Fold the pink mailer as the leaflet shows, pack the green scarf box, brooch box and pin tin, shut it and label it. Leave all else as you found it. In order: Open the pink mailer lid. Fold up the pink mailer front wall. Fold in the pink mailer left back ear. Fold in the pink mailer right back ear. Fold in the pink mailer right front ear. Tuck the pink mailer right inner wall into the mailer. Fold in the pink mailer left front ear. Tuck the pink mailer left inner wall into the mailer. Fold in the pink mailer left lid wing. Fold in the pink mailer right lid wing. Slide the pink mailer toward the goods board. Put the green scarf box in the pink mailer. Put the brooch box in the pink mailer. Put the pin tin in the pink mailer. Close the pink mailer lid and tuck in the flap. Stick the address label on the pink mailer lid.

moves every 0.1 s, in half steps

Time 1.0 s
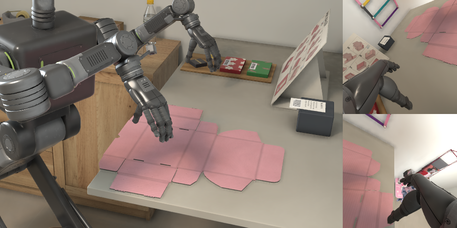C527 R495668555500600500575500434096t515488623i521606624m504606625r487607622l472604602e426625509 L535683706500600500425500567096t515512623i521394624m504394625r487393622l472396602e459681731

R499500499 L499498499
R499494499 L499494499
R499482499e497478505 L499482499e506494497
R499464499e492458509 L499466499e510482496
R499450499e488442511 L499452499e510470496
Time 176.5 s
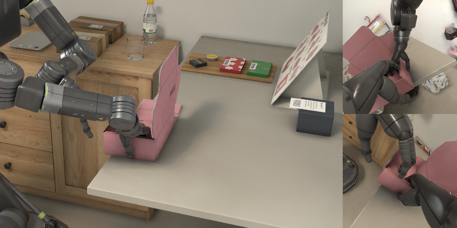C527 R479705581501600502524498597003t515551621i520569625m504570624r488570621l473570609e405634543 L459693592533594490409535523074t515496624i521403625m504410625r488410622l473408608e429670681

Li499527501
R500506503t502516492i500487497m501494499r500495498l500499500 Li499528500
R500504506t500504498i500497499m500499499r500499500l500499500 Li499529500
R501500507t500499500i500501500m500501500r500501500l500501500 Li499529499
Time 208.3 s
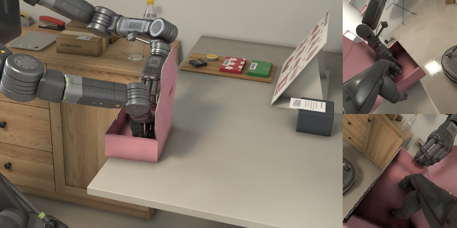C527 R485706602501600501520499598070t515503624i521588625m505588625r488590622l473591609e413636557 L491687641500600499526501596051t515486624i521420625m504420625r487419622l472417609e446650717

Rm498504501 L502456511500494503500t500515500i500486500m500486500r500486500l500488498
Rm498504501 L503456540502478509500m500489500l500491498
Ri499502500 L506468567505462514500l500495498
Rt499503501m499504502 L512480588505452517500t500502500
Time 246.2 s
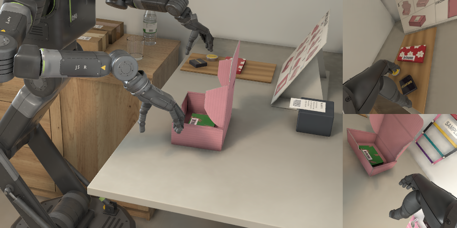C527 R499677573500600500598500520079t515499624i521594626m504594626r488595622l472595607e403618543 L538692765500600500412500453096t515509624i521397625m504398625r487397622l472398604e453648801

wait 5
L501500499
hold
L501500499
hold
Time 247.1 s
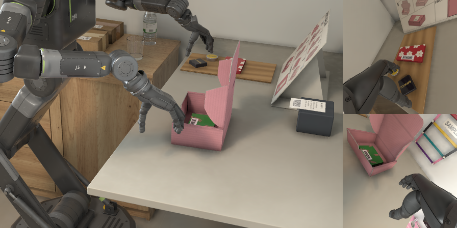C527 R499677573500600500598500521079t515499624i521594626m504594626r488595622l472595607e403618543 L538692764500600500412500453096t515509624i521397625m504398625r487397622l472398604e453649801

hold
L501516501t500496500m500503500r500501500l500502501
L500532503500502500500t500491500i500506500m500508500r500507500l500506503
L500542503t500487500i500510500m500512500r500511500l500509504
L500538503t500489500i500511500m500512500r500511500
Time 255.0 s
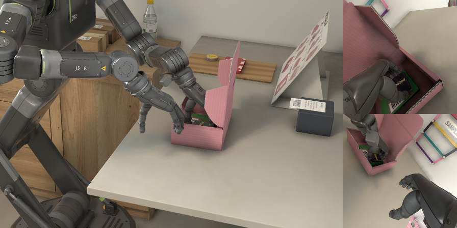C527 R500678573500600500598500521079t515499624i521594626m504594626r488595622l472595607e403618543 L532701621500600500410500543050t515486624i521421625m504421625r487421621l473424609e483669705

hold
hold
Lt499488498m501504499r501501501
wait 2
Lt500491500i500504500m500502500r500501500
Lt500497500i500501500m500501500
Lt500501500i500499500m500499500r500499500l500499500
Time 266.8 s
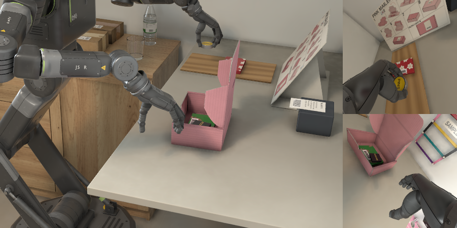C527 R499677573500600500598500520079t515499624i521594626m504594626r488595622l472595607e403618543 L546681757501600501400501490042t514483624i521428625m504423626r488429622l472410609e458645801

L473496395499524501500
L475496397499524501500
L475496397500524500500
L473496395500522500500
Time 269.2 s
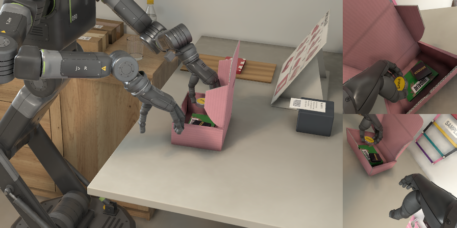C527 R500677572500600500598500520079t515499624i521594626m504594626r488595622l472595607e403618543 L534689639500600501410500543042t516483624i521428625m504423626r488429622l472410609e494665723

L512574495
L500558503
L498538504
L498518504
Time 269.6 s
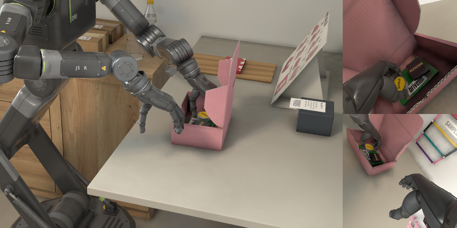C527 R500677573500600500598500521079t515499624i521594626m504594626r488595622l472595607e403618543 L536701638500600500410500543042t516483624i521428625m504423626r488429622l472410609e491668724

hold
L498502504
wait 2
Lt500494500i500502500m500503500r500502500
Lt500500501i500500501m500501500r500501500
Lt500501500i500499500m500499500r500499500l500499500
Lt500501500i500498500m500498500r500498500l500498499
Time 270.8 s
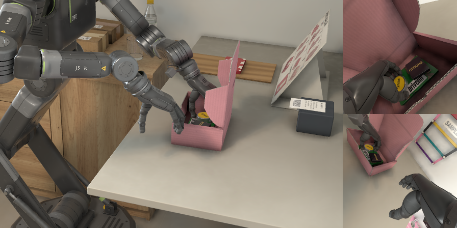C527 R500677573500600500598500521079t515499624i521594626m504594626r488595622l472595607e403618543 L536702639501600500410500543056t515490625i522420626m504417625r487420622l473405607e490669724

Lt499510500i499490500m500491500l500496498
Lt500502500m500494500l499500500
Lt500498500i500499500l500502501
Lm500501500l500501501
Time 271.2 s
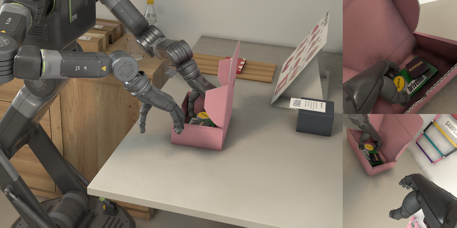C527 R500678573500600500598500521079t515499624i521594626m504594626r488595622l472595607e403618543 L536702639501600500410500543067t515494624i521413625m504410625r488414622l473406607e490669724

L499484501i500501500m500504500l500502501
L499458501l500503501
L497428503t500492500i500504500m500501500l500503501
L495412507500502500500t500499500i500501500m500501500l500504501
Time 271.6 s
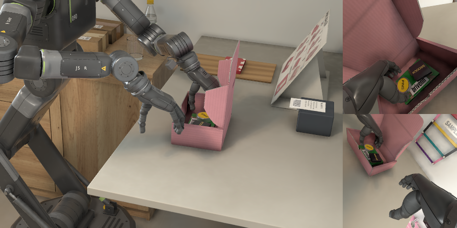C527 R500678573500600500598500521079t515499624i521594626m504594626r488595622l472595607e403618543 L536693639501600500410501543060t515490624i521416625m504413625r488414622l473409608e492667723

L489414523500512500500i500499500e527472519
L481434554501530501500i500498500
R502492517500502494500 L474460582501546501500t500502500
R508484541501506486500 L472476598500556500500
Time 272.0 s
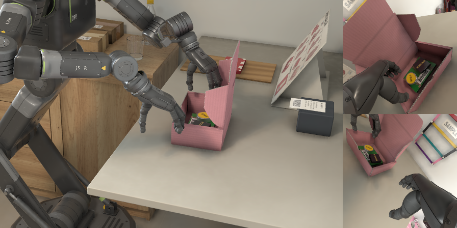C527 R500677574502600501598498520079t515499624i521594626m504594626r488595622l472595607e403618543 L532681649501600501421500562063t515492624i521414625m504414625r488414622l473411609e496663733

R512476567501510477500 L469490597499558501500
R517470584502512472500 L469500595499556501500
R519468596502512469500 L475518574501544501500
R523466600503512468500 L488538543500524500500
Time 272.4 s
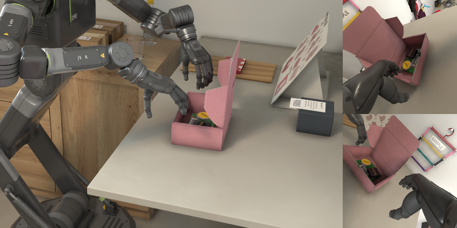C527 R504671591521598501597479512079t515499624i521594626m504594626r488595622l472596607e404620544 L527683665501600500446500584063t515492624i521414625m504414625r488414622l473411609e493661755

R521466599505514466500 L495548515
R523464598503514465500e556546514 L498544504501502501500
R527462594502514463500e567554521 L499528501
R536460591502512460500e576564531 L498520504501500501500
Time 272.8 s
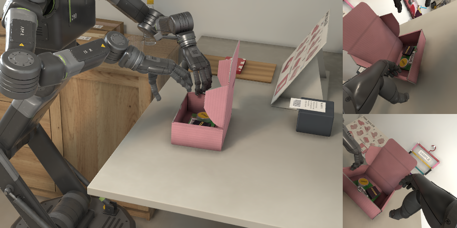C527 R510664609543590500590457503079t515499624i521594626m504594626r488595622l472596607e415629546 L527688666502600499448502585062t515492624i521414625m504415623r487414622l473411609e490663758

R548458581502510458500e576570540
R559454568501508456500e571566544 Lm500499503
R569452551500508455500e564558545 Lm500498503
R577450535498506453500e556548544
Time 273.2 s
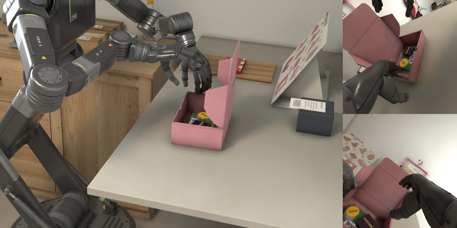C527 R522655621568573497573432497079t515499624i521594626m504594626r488595622l472596607e429642554 L527688666503600498448503585062t515492624i521414625m504415624r487414622l473411609e490663758

R582450526498504453500
R585450520498502453500 Lm500497503
R584456516498502456500
R579470510496502463500e539526540
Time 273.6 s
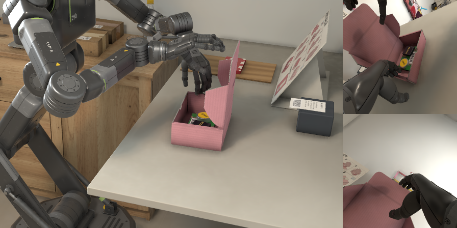C527 R537646625585553496553415497079t515499624i521594626m504594626r488595622l472596607e438650563 L527688666503600498448503585062t515492624i521414625m504415624r487414622l473411609e490663759

R571484501497502473500e534516532 Lm500496503
R561498493498500483500e527508524
R544506493500500492500 Lm500496503
hold
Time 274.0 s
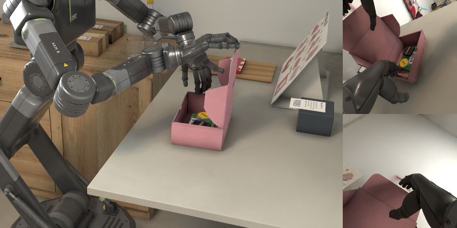C527 R550644625591541495541409498079t515499624i521594626m504594626r488595622l472596607e443652568 L527688666503600498448503585062t515492624i521414625m504415625r487414622l473411609e490663759

hold
Lm500495503
hold
R501500499
L500520503
R504500499 Lm499495502
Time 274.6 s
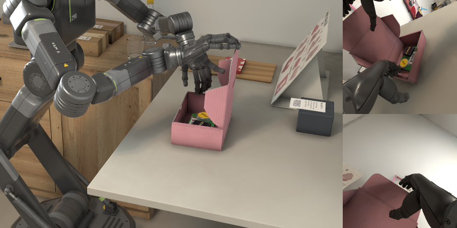C527 R550644625591541495540409497079t515499624i521594626m504594626r488595622l472596607e443652569 L527688666503600498448504585062t515492624i521414625m504415626r487414622l473411609e490663759

R506500497
R506500497 Lm499494502
hold
hold
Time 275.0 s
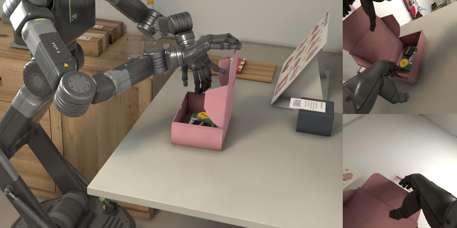C527 R550644624591541495540409497079t515499624i521594626m504594626r488595622l472596607e443652569 L527688666503600498448504585062t515492624i521414625m504415625r487414622l473411609e490663759

R514510498499500496500
R526520496499500493500 Lm500493502
R521530497500500492500
R507528499501500489500
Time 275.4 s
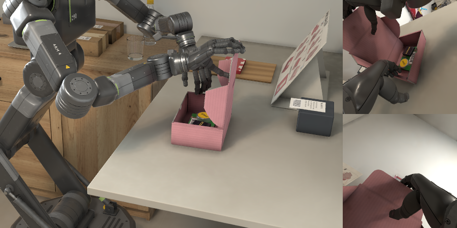C527 R554648624593536495536407498079t515499624i521594626m504594626r488595622l472596607e444655571 L527688666503600498448503585062t515492624i521414625m504415625r487414622l473411609e490663759

R491522502498500480500
R483518505497500470500i500499500
R473520508498498464500e484528515 Lm499493502
R464522511500496467500i500497500
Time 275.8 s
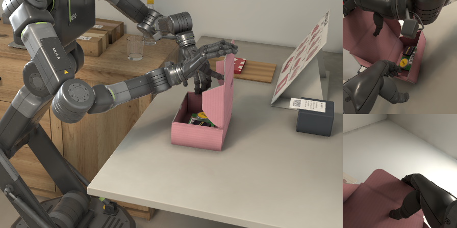C527 R549649625599516494516401500081t515499624i521598625m504594626r488595622l472599605e441660574 L526688666503600498448503585063t515492624i521414625m504414625r487414622l473411609e490663759

R457524509501490477500i500495500
R453526507502484490500l500495502
R454530506503480497500i500494501
R457536506504482499500l499493503
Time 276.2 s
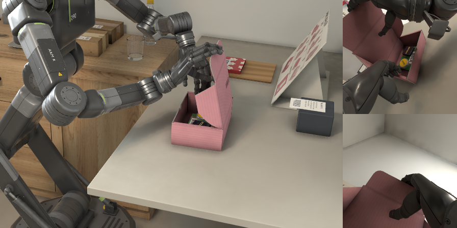C527 R540652628600508504508400500081t515499624i521598624m504594626r488595622l474601604e436661571 L526688666503600498448503585063t515492624i521414625m504413625r487414622l473411609e490663759

R466546504i500493502l499491504 Lm500494502
R474558501503494503500i500491502l498489505
R485568498502496511500i499489502r499499500
R491570492503498519500i499488502l497487506
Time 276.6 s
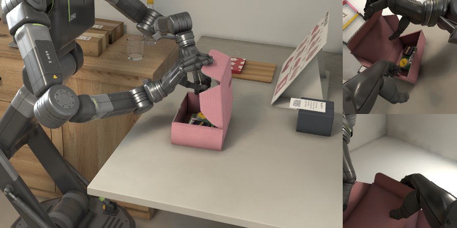C527 R534661629599511507511401501079t515499624i521593626m504594626r488595622l474595607e431663570 L526688666503600498448503585063t515492624i521414625m504414625r487414622l473411609e490663758

R493552493506500527500l497492503e481498488 Lm500495502
R492542494505500536500l497495502
R496534493505500541500 Lm500494502
R499528493505500541500i500496500m499500500l498499500
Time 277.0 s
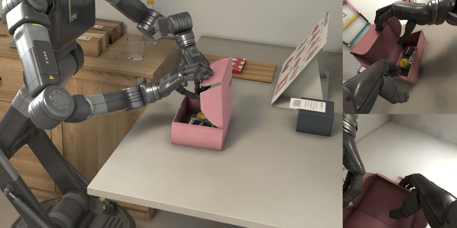C527 R532669628594532508532405498079t515499624i521591626m505595626r487596622l471588610e428662568 L526688666503600498448503585063t515492624i521414625m504414625r487414622l473411609e490663759

R506524492503500543500i500497500l499504498
R509522492503500540500i500499500r500499500l501507497
R509518495503498530500i500501500m499496500
R503510497i500504499m499495499r501497500
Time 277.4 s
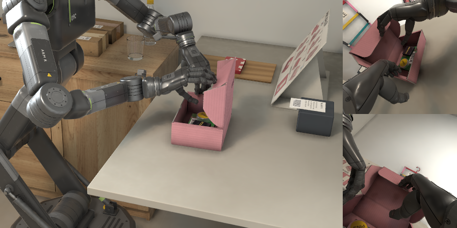C527 R533673627585551509552414497079t515499624i521590626m504597625r487596621l472595607e427659565 L526688666503600498448503585063t515492624i521414625m504414625r487414622l473411609e490663759

R486500499501498510500i500504499m500494499l501502500
R470494500502498511500i500504500m500495500
R457490500502498514500i500502500m500496500e482474473
R453486499501496516500m500497501
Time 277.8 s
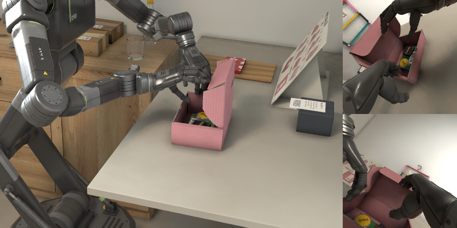C527 R526671628582557510558418497078t515499624i521594626m504592625r488595621l473594607e425657562 L526688666503600498448503585063t515492624i521414625m504414625r487414622l473411609e490663759

R453486499501496516500m500501501
R457486500502496514500r499500500
R474492501501498510500m500502500
hold
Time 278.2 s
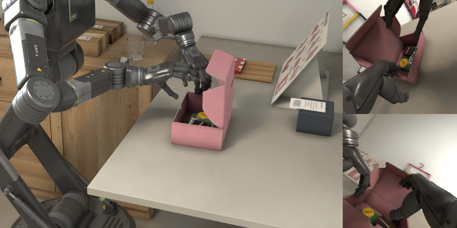C527 R518670628576563512564423498079t515499624i521594625m504594625r487594621l473594607e421652557 L526688666503600498448503585063t515492624i521414625m504414625r487414622l473411609e490663759

Lm500493503
R503500500
hold
R499494487498498504500t500506500i500494500m500494500r500494500l500494502 L498506507t500495500i500505500m500503501r500505500l500506500
R495486464495496515500t500511500i500489500m500489500r500488500l500489502 L495486515m500505500
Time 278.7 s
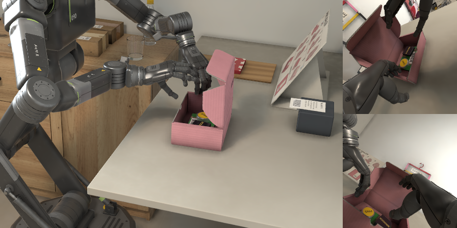C527 R518670627576564512565424499077t515500624i521593625m504593625r487593621l473593608e421651557 L526688666503600498448503585062t515491624i521415625m504414626r488415622l473413609e490663759

R489474437491492526500t500512500i500488500m500488500r500487500l500489501 L504460529500496503500i500505500m500505500l500505500
R483466421488488535500t500501500i500499500m501500500r500495500l499499499 L525434537492492497500t500497500i500503500m500505499r500502500
R479462414487486539500t501512500i500494500m500497500r500496500l499499498 L543424542488490492500t500491499i500505499
R481462415487486539500t500501500i500498500m500497500l499503499 L555428537486490491500t500499500i500501500r500501500
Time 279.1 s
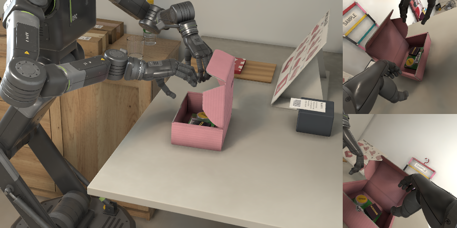C527 R515665613560579511579439509060t515510625i521584626m504586625r487583621l473584609e414632547 L530678672504600495445507583050t515485624i521421625m504420625r488419622l473418609e491659764

R490466417487488536500t500504500i500495500l500498500 L562436530486490491500m500501500
R509476423490488533500t500505500i500496500m500498500e487416485 L566446516489492494500
R527482425491486529500t501522496i500489499m500495499e507428493 L570452507492494494500
R548486428493484528500t500500499i500499500m500499500 L580456493492494494500
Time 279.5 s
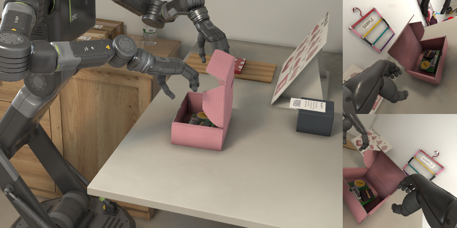C527 R515660597540591509589460520043t515520624i521577625m504580625r487580621l473582609e411615543 L543667676510599488441516579050t515486624i521421625m504421625r488420622l473418609e494655765

R565490431493484525500t500494500i500503500m500499500 L586458482492494494500
R580492445495484521500 L583466464493494495500
R591494461495486515500 L575472443495492494500
R597496488498488510500 L554484428496492496500
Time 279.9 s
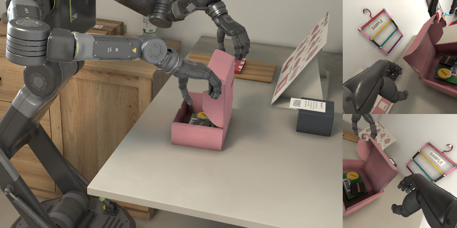C527 R530659585525596508591474531049t515514624i521579625m504579625r487580621l473582609e424608546 L560660669513598484438521576050t515486624i521421625m504421625r488420622l473418609e500651755

R597496510498492504500 L528490421496492496500
R577496533 L495496432
R555496550499498499500e562496530 L470496449
R521496559499498499500e536490519 L468496473
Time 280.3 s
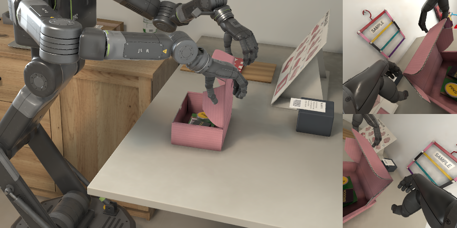C527 R546659590522597509591476535050t515514624i521579625m504579625r487580621l473582609e440608552 L562659655515597483436523573050t515486624i521421625m504421625r488420622l473418609e503651744

R494496556e515490508 L481496490
R482500540e501492501 L492500500
hold
R497496505 L500496500499500499500
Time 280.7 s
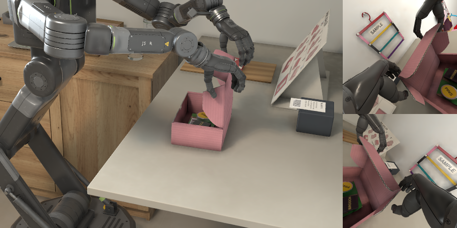C527 R545658598523597509590475535050t515514624i521579625m504579625r487580621l473582609e442606553 L559658654516597482436524573050t515486624i521421625m504421625r488420622l473418609e503651743

R499504501
hold
hold
hold
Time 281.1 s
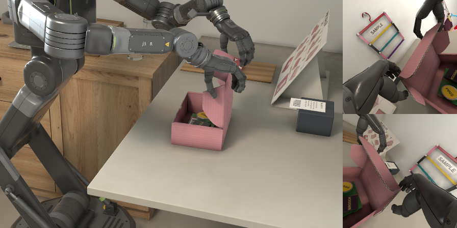C527 R545659598523597509590476535050t515514624i521579625m504579625r487580621l473582609e442606553 L559659654516597482436524573050t515486624i521421625m504421625r488420622l473418609e503651743

R496496504 L496496504
R494494505 L497496505
L497498505
hold
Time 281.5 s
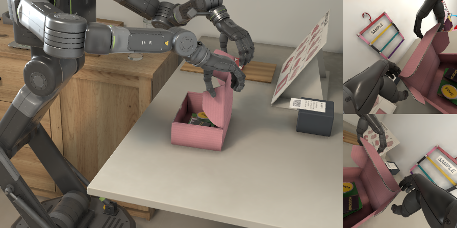C527 R545659598523597509590476535050t515514624i521579625m504579625r487580621l473582609e441606553 L559659654516597482436524573050t515486624i521421625m504421625r488420622l473418609e503651743

hold
hold
R493500519 L484498488
R485504537 L469502474
R475512544 L456510469
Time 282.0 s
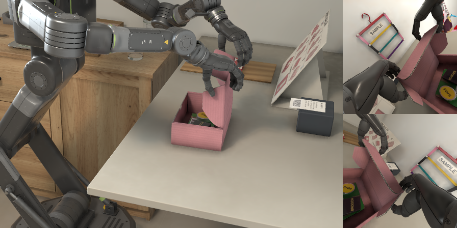C527 R544659601523597509590476535050t515514624i521579625m504579625r487580621l473582609e442606553 L557659652516597482436524573050t514486624i521421625m504421625r488420622l473418609e503652742

R470520535 L454518479
R463530525 L452528492t501499500
R461534516t500501500 L456534505
R461540511i500499500 L460540512
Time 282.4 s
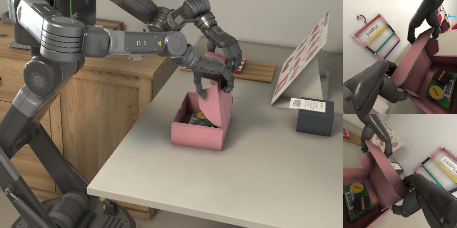C527 R537664606523597509590475535051t515514624i521580625m504579625r487580621l473582609e439608552 L548664650516597482436524573051t514486624i521420625m504421625r488420622l473418609e499657742

R463542509t501501500 L463542512
R464544508 L465546512t502499500
R467544505i500498500e482522492 L468546515
R470544503e488520495 L471546515i500502500
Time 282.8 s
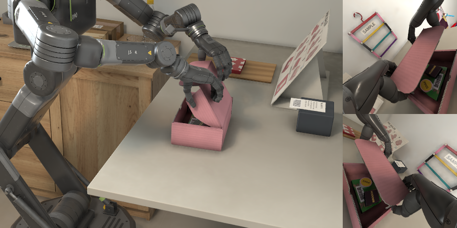C527 R531673607523597509590475535051t515514624i521581625m504579625r487580621l473582609e435613550 L542673652516597482436525573052t516486624i521419625m504421625r488420622l473418609e494662747

R473542503i500497500 L475544514i500503500
R483528502 L484530509
Ri500497500 Lt500498500i500504500
R499500501
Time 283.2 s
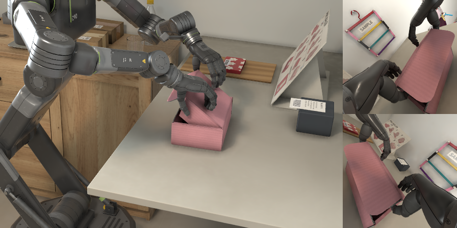C527 R527679607523597509590475535050t515514624i521580625m504579625r487580621l473582609e434616550 L538679653517597482436525573051t516486624i521419625m504421625r488420622l473418609e491666750

hold
Rt500501501 Li500504500
Lt500498500
Ri500498500
R499500501t500502500
Li500504499
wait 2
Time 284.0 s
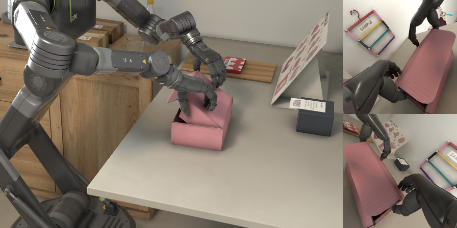C527 R527679607523597509590475535049t515515625i521579625m504579625r487580621l473582609e434617550 L538679653516597482436524573050t515486624i521421625m504421625r488420622l473418609e491666750

R491490478t501501499
R483480454
R474470435t500500499
R465468437501502499500t500499500i500501500
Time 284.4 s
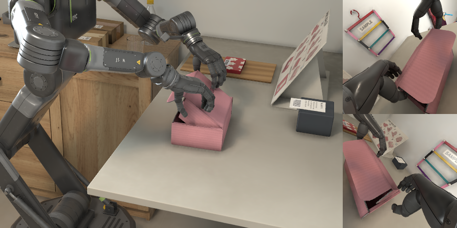C527 R524676598523597509590475535047t515516624i521578625m504579625r487580621l473582609e428613547 L539679653516597482436524573050t515485624i521421625m504421625r488420622l473418609e491666750

R440478457503508492500 Li499504500
R416490484505514485500
R396500507505520479500t500499500i500501500 Li500503501
R394502517504522478500
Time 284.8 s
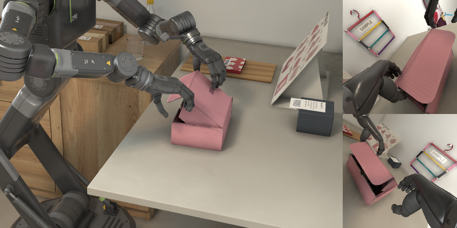C527 R508674595534594509590465525049t515515624i521579625m504579625r487580621l473582609e409616543 L538679653516597482436524573050t515485624i521421626m504421625r488420622l473418609e491666750

R404502527504522478500
R417500536506522476500
R449500559506520476500
R484498584503520476500e541556507 Lt501499500
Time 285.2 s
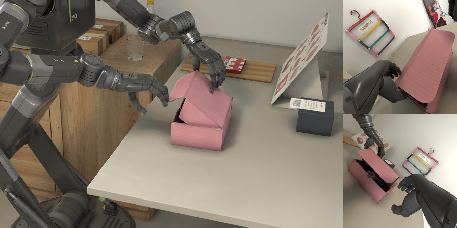C527 R494674603549587506586450511050t515514624i521579625m504579625r487580621l473582609e395621544 L538679653517597482436525573050t515485624i521421626m504421625r488420622l473418609e491666750

R514496600501518477500e590582516 Li500503499
R525496603500516479500e607598530
R527498602500516479500e609606547 Lt501500500
R527498602501516480500
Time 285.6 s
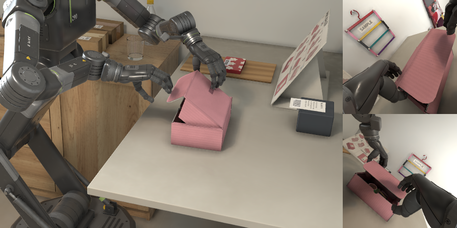C527 R499673622562579500579438501050t515514624i521579625m504579625r487580621l473582609e413639549 L538679653516597482436524573050t515486624i521421625m504421625r488420622l473418609e491666749

R527498602501516480500
R529500598500516482500
R528512574498512486500e568574579
R530528540499508490500e540540550 Li500502500
